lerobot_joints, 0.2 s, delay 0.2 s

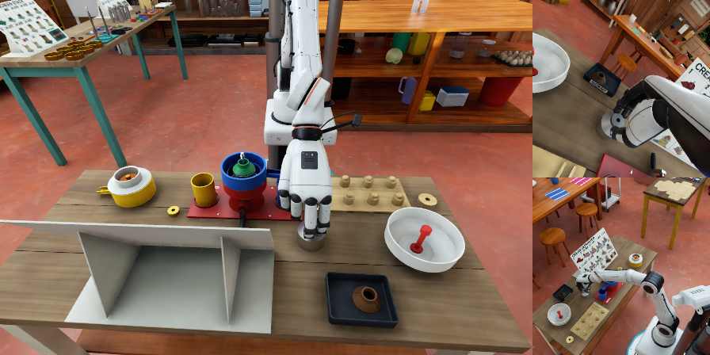R joints -2 18 103 -10 23 1, 726 37 815, 5 0 -100, 100 -2 5, 30, tips 21 38 177, 34 88 178, 8 89 178, -14 58 83, -30 58 74. Torso joints 330. Camera 1170 -40 1328, -76 -5 -65, -5 100 -2
{"j1.pos": -1.8, "j2.pos": 17.9, "j3.pos": 102.7, "j4.pos": -10.1, "j5.pos": 22.7, "j6.pos": 0.7, "grip.pos": 22, "thumb_x.pos": 21.2, "thumb_y.pos": 37.6, "thumb_z.pos": 176.5, "index_x.pos": 34.4, "index_y.pos": 88.2, "index_z.pos": 178.5, "middle_x.pos": 8.5, "middle_y.pos": 88.7, "middle_z.pos": 177.6, "ring_x.pos": -14.1, "ring_y.pos": 57.8, "ring_z.pos": 82.7, "little_x.pos": -30.4, "little_y.pos": 57.9, "little_z.pos": 74.5, "t1.pos": 330.0}

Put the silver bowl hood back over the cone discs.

{"j1.pos": -1.8, "j2.pos": 17.0, "j3.pos": 101.8, "j4.pos": -10.2, "j5.pos": 25.0, "j6.pos": -0.5, "grip.pos": 11, "thumb_x.pos": 23.1, "thumb_y.pos": 52.5, "thumb_z.pos": 173.5, "index_x.pos": 33.0, "index_y.pos": 81.2, "index_z.pos": 176.3, "middle_x.pos": 8.3, "middle_y.pos": 83.3, "middle_z.pos": 175.7, "ring_x.pos": -14.5, "ring_y.pos": 59.4, "ring_z.pos": 80.3, "little_x.pos": -30.3, "little_y.pos": 58.7, "little_z.pos": 72.4, "t1.pos": 330.0}
